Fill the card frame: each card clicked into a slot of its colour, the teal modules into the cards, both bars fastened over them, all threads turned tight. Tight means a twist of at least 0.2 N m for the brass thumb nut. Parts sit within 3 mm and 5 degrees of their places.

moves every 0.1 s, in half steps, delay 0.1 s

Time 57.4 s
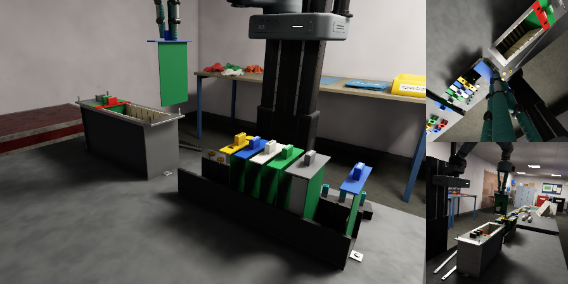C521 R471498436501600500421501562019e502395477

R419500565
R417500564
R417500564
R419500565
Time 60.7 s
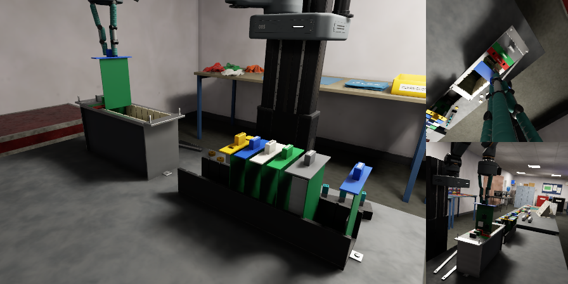C521 R419511476500600500421500562019e469413497

R500480500
R501482503
R500488500
R498494499
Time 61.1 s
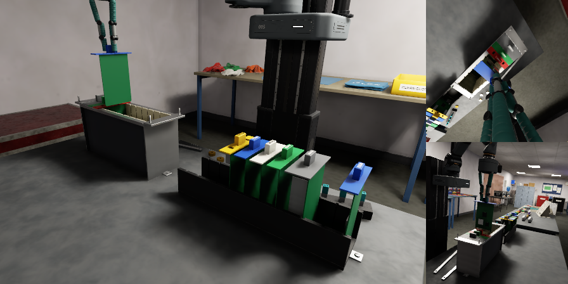C521 R420508476500600500421500562019e469412497

hold
R500498500
hold
hold
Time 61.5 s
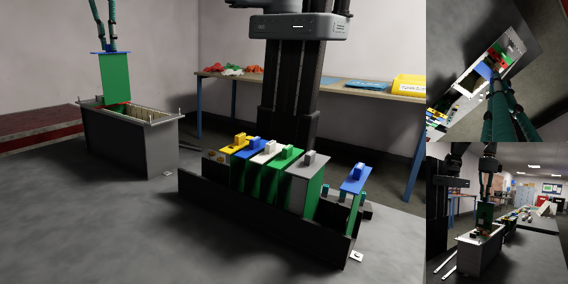C521 R419507476500600500421500562019e470412497

hold
R502510501500498500500
R501522503
R499526502e493514505
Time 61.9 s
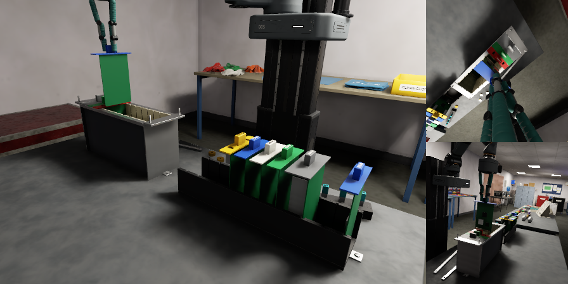C521 R419510476500600500421500561019e469412497

R499522502
R499514502
hold
hold
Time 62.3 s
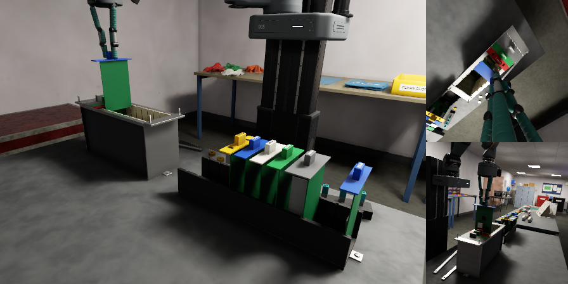C521 R419513477500600500421500561019e468414498

hold
R503524499
R503550499
R501572498
